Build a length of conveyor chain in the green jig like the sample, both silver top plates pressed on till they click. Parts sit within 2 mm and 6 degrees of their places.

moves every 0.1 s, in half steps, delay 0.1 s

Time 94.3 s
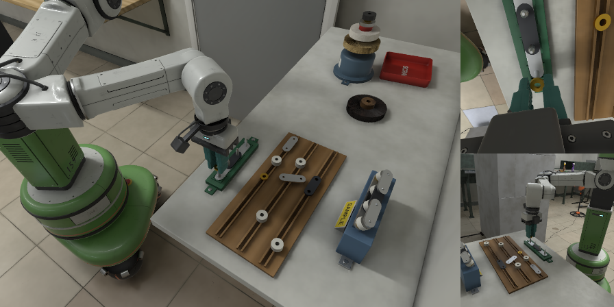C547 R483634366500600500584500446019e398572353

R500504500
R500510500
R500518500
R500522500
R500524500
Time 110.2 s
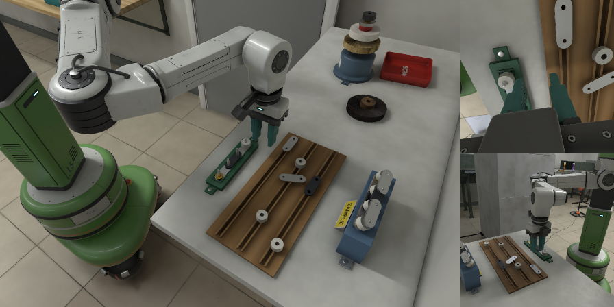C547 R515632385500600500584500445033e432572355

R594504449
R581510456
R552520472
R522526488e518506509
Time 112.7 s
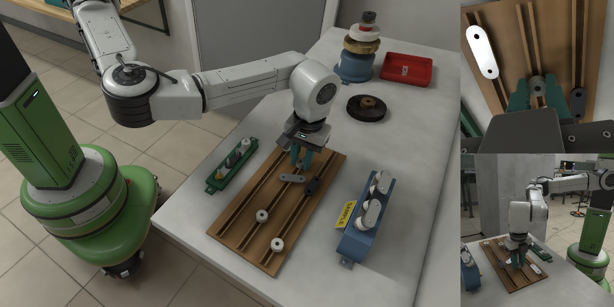C547 R535642374500600500584500445024e450576362

R498480500
R498460500
R490448502
R477450507e477472486
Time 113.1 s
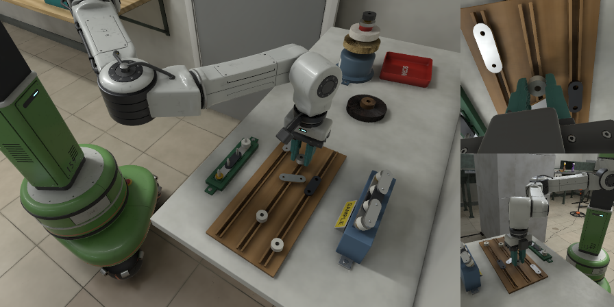C547 R535637374500600500584500445024e450574361

R443464513e451480477
R412480521e423488470
R391494527
R387498528
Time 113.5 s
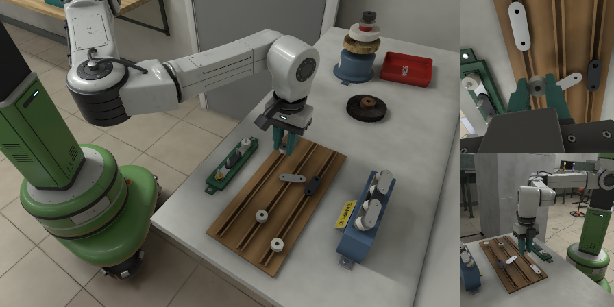C547 R518631378501600500584499445024e435570355

R387502528
R396506529e412506489
R423514521
R456518513
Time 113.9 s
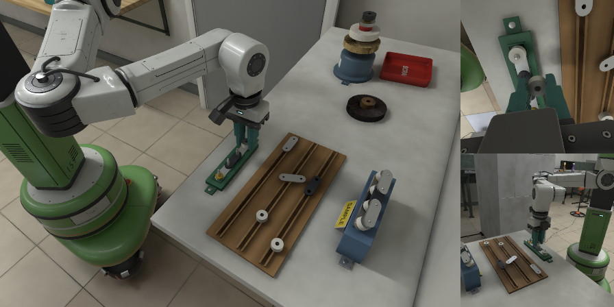C547 R499631383500600500584499445024e420572352

R481514506
hold
hold
hold
R500504500
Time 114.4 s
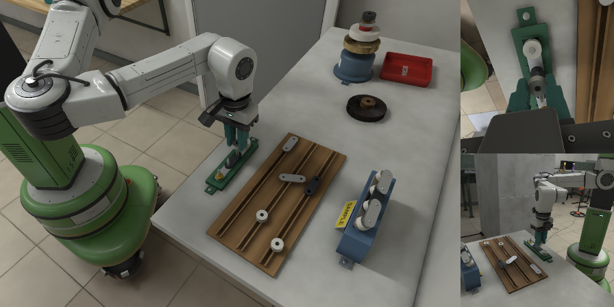C547 R495634384500600500584500445024e415573352

R498510500
R498516500
R500518500
R500522500
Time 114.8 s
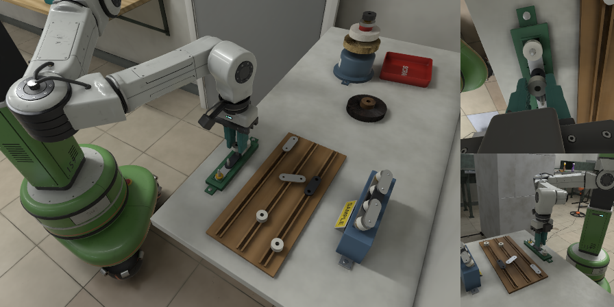C547 R495636384500600500584500445024e415575352

R500524500
R500520500
R500514500
hold
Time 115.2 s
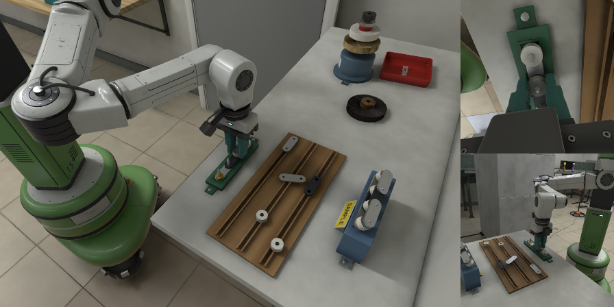C547 R495641384500600500584500445024e415578353

R500502500
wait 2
R498500500500500500510
R498500500500500500509
hold
R500500500
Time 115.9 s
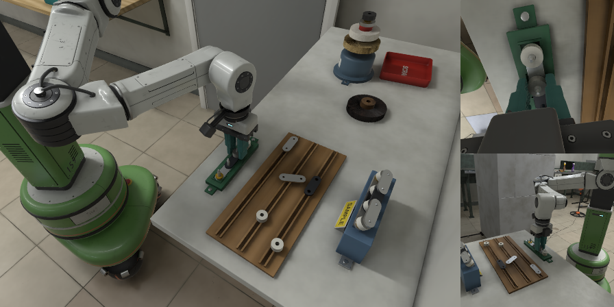C547 R495641384500600500584500445028e415578353

hold
hold
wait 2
R500480500
R502462498
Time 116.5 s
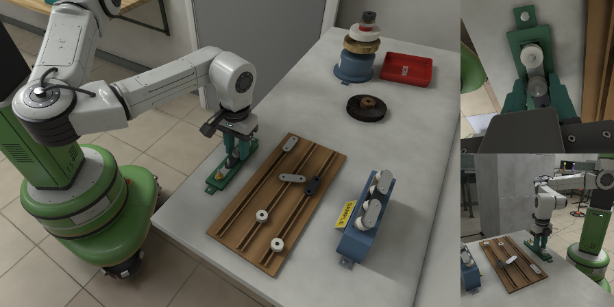C547 R495641384500600500584500445033e415578353

R504456487
R506464470
R514476438
R523486410e504478497
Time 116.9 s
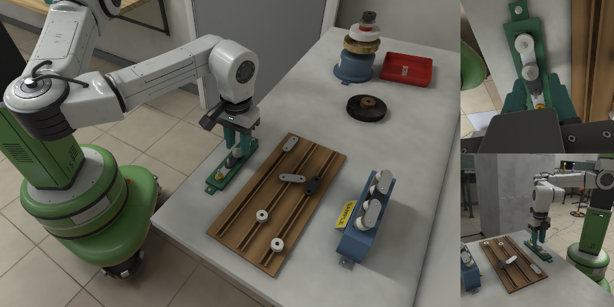C547 R497632377500600500584500445033e414573352

R528494393e510482498
R530498390e514490499
R529500388e520492500
R528500391e527492501
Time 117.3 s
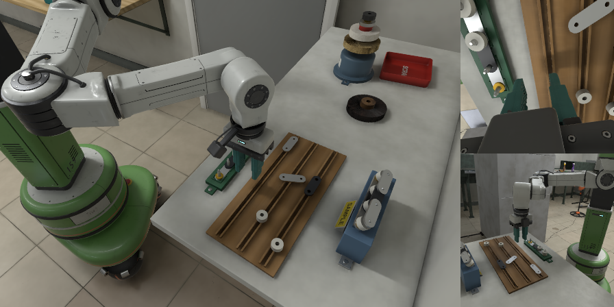C547 R502632358500600500584501445033e416570352

R525504399e533496502
R522510414e531498502
R516518446e525508503
R508522476e513514504
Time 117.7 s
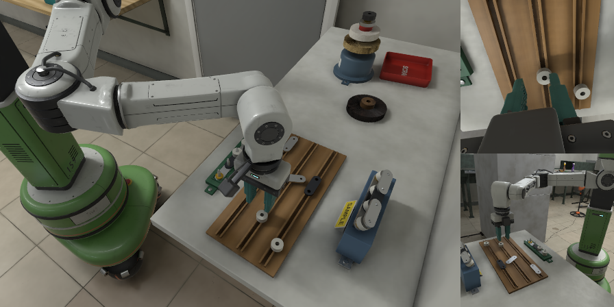C547 R508634337500600501584501445033e423570353

R501518496e502508502
Re498504500
hold
R500498500
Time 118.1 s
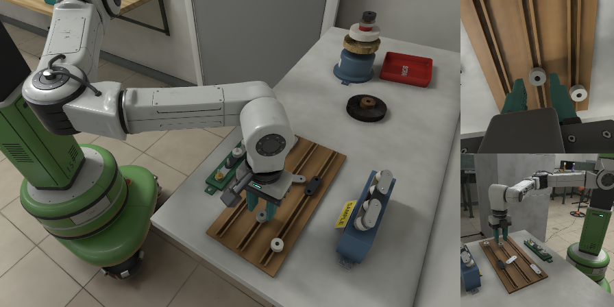C547 R508636337500600500584500445033e423571353

hold
R500506500
R500520500
R500528502
R500526500
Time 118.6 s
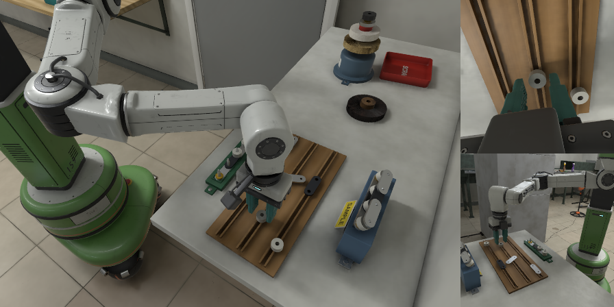C547 R508640337500600500584500445033e424573353

R500518500
hold
hold
hold
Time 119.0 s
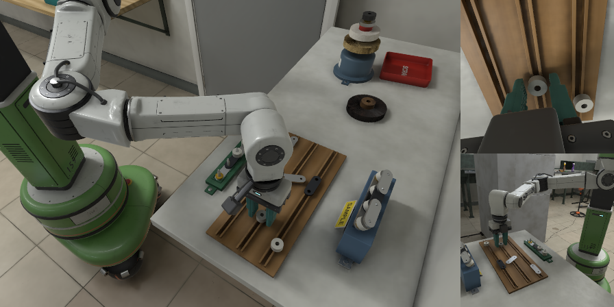C547 R508642337500600500584500445033e424575353

R500500500500500500467
hold
hold
hold
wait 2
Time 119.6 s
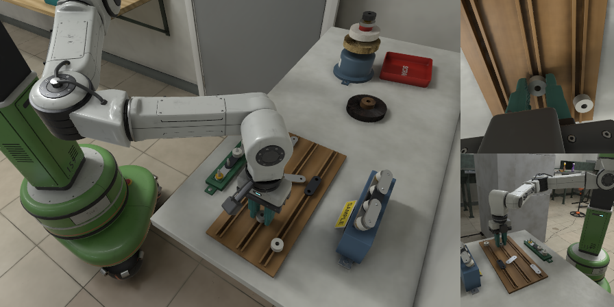C547 R508642337500600500584500445024e424575353

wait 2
R500480500
R498462500
R493450505
R487450517e480468494
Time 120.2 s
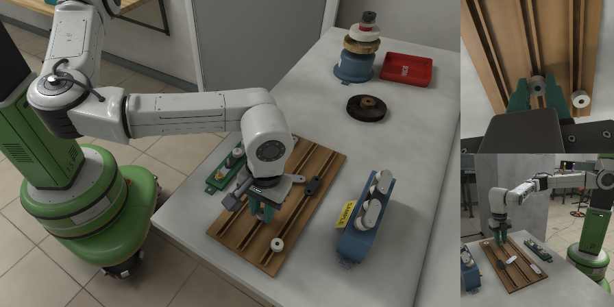C547 R508637337500600500584500445024e423572353

R467462541
R448478565
R434492580
R429498587e427502500
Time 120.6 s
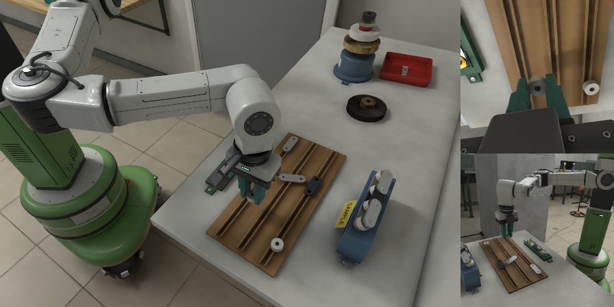C547 R500630347500600499584500445024e412569352

R430502589
R435506582
R453514560
R472518534
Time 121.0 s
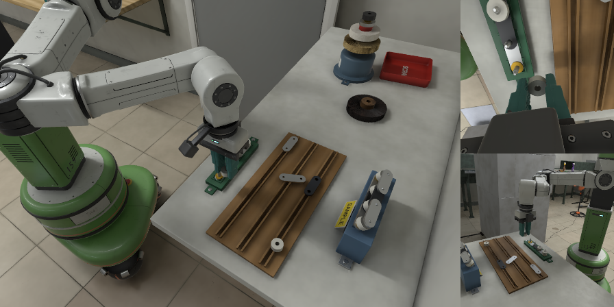C547 R487631362500600499584500445024e402570352

R489514514
hold
hold
hold
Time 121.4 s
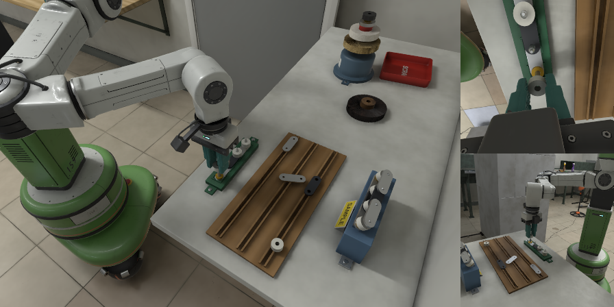C547 R483634366500600500584500445024e399572353

R500506500
R500514500
R500522500
R498528500
R498528500
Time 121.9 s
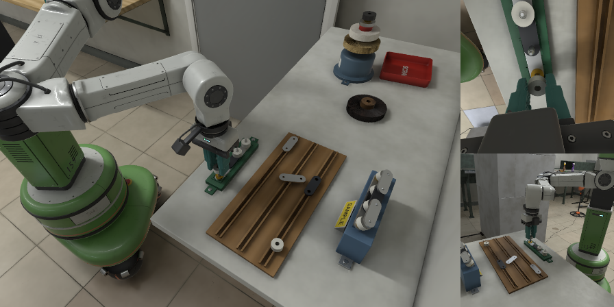C547 R483637366500600500584500445024e399575353

R500522500
R500512500
hold
hold
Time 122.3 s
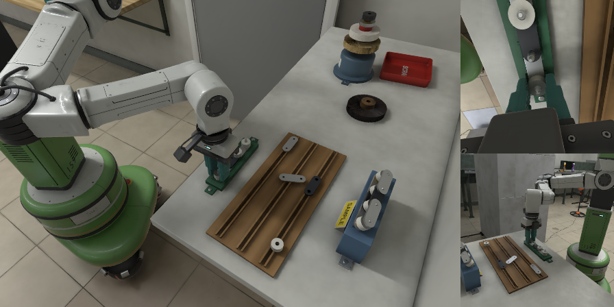C547 R483641366500600500584500445024e399577353

R500500500500500500510
R500500500500500500509
hold
hold
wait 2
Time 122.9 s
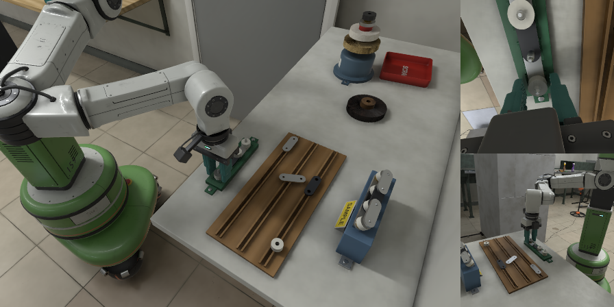C547 R483641366500600500584500445033e399577353

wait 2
R500482500
R500466500
R505458493
R513462481e509468494
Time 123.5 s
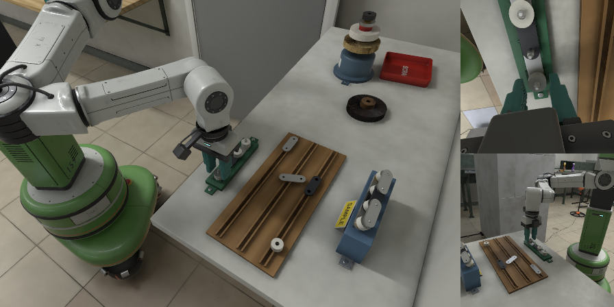C547 R483637366500600500584500445033e399574353

R530474453
R547486430
R555496414
R558496409
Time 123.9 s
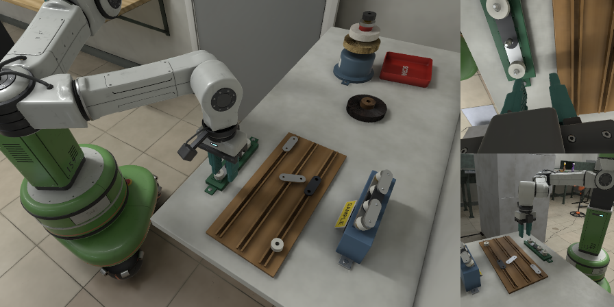C547 R491632355500600500584501445033e407570352

R560498409
R560500409e567488501
R559500407
R559500407
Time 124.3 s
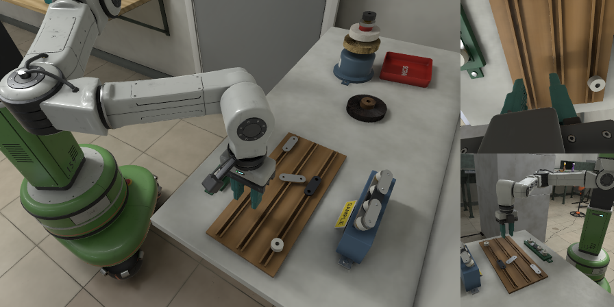C547 R502632339499600501584501445033e417569352

R553506418
R542510435
R525518460
R511524482
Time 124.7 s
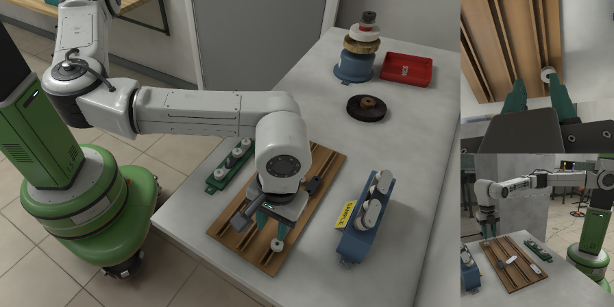C547 R513633322500600501584501445033e434569355

R503518493
hold
hold
hold
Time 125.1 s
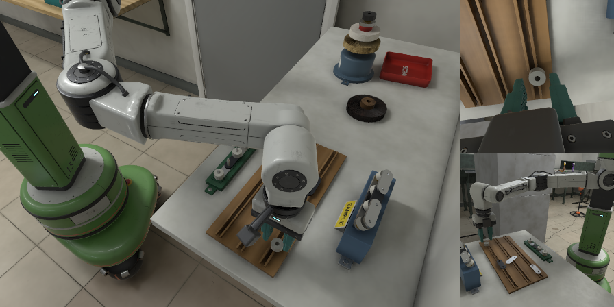C547 R515636320500600500584500445033e437571356

R500514500
R500526500
R500530500
R500522500e504504501
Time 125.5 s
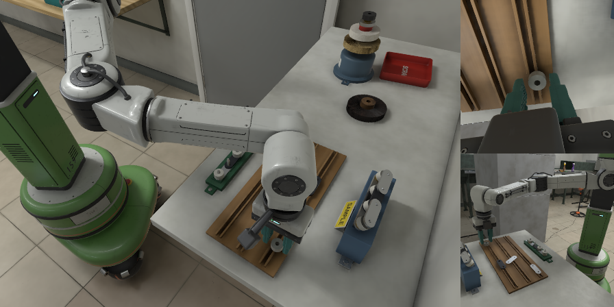C547 R515640320500600500584500445033e437573356

R500514500
hold
hold
hold
hold
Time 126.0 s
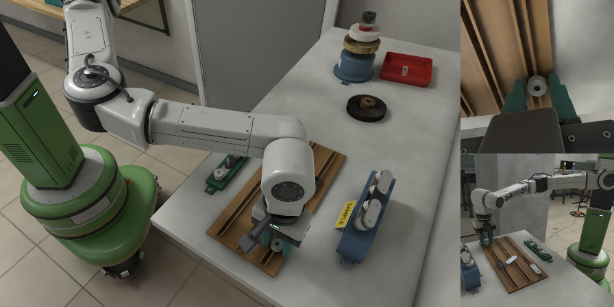C547 R515642320500600500584500445033e437573356

R500498500500500500467
hold
hold
hold
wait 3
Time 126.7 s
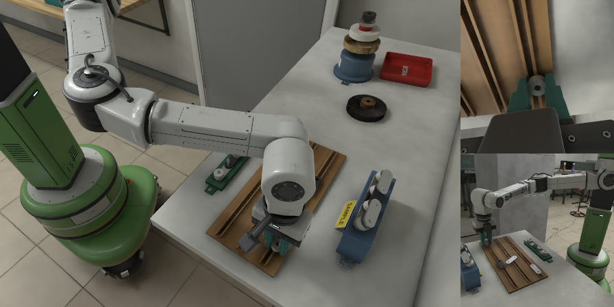C547 R515642320500600500584500445022e437573356

hold
R500482500
R498464502
R497450507
R493450518
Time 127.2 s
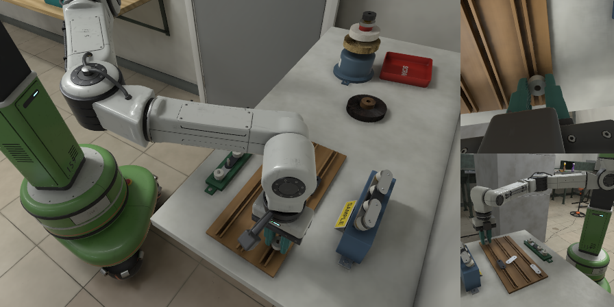C547 R514637320500600500584500445022e436570355

R480462545
R466478574e434488484
R457492594
R454498601
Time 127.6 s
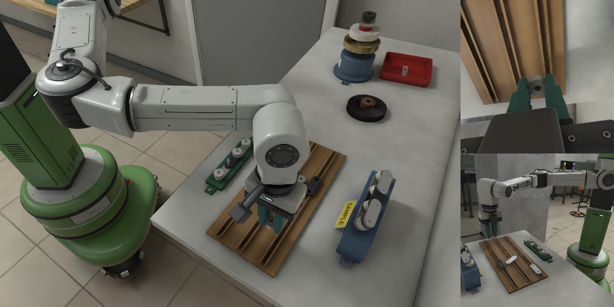C547 R511631328500600499584500445022e428568353

R453500603
R453500605e449506498
R455502605e453502499
R455502605
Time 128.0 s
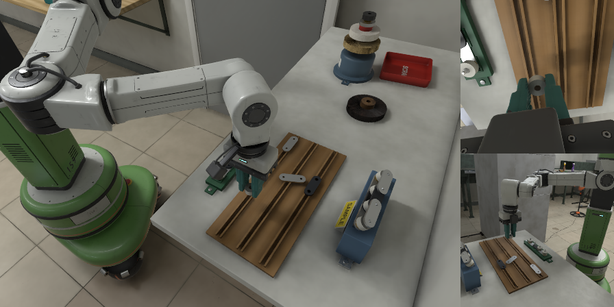C547 R500630352500600499584500445022e412569352

R455504603
R459506594
R470514567
R483518540
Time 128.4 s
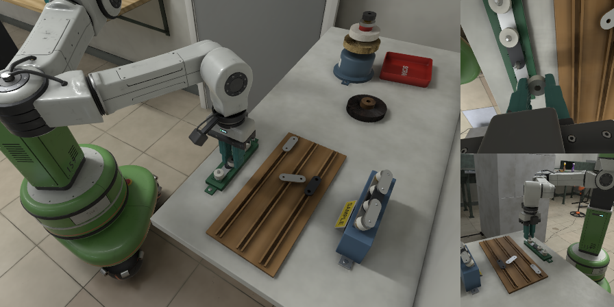C547 R492631370500600499584500445022e407571352

R493514516
hold
R500500500
hold
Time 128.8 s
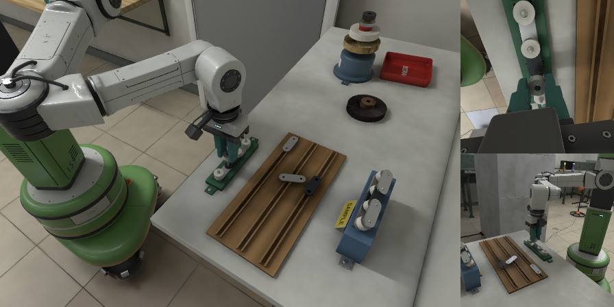C547 R489634375500600500584500445022e406573352

hold
R500504502
R498512502
R498522502
R498528500502500498500e494512503
R500528500
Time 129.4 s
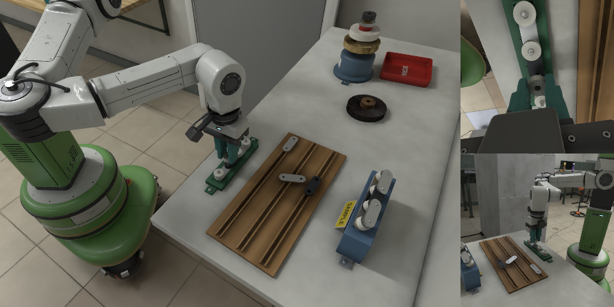C547 R489636375500600500584500445022e406575352

R500522500
R500514500
R500504500
hold
